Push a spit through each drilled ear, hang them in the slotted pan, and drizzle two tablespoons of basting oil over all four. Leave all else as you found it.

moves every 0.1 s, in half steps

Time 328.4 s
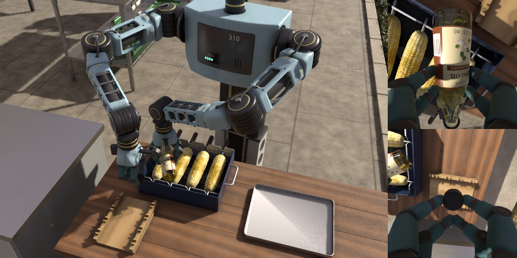C539 R454703442500600500484500401023t519482630i519521630m481506630r481497630e426632511 L474731492501600501402501482042t519528630i519470631m481470631r481528630e535651454

Ri501460474 L494496504
Ri501460474 L498490502510500502500
Ri501460474 L502480500522500504500
Ri501460474 L504468500538500509500
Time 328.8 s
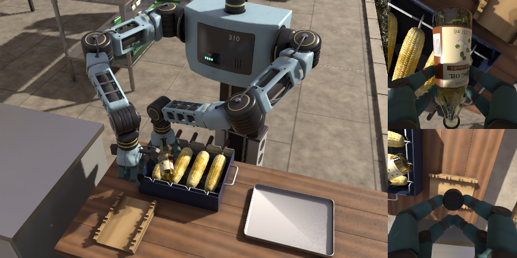C539 R454703442500600500484500401023t519482630i519521630m481506630r481497630e426632511 L473730493500600506402501482042t519528630i519470631m481470631r481528630e536651453

Ri501460474 L506462500548500511500
Ri501460474 L504468500540498509500
Ri501460474
Ri501460474 L502492502508500502500
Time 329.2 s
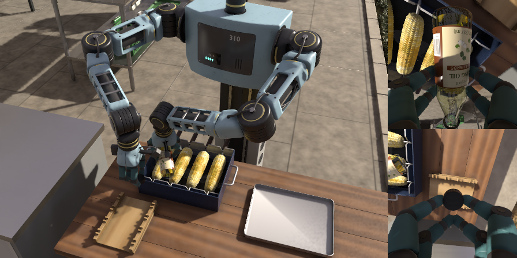C539 R454703442500600501484500401023t519482630i519521630m481506630r481497630e426632511 L473725493495596529402500482042t519528630i519470631m481470631r481528630e544654448

Ri501460474
Ri501460474
Ri501460474
Ri501460474
